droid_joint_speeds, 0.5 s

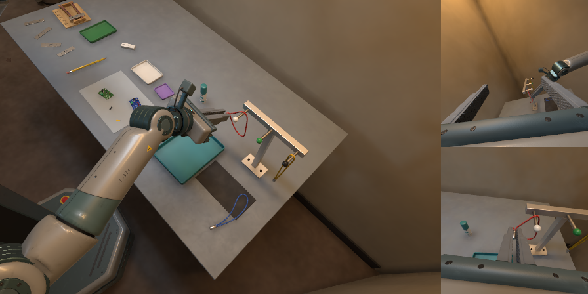R joints 52 -10 -76 68 19 -43 -144, 668 349 224, 54 63 -56, 76 -65 -1, 9. L joints -28 27 74 134 109 -66 130, 355 502 507, 93 -37 -7, -37 -89 -28, 128. Torso joints 927. Camera 669 -84 798, 1 50 -87, 98 15 10

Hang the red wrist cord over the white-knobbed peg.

[-0.10, -0.04, -0.04, -0.48, -0.10, 0.54, -0.02, 1.00, 0.00, 0.00, 0.00, 0.00, 0.00, 0.00, 0.00, 0.00, 0.000]
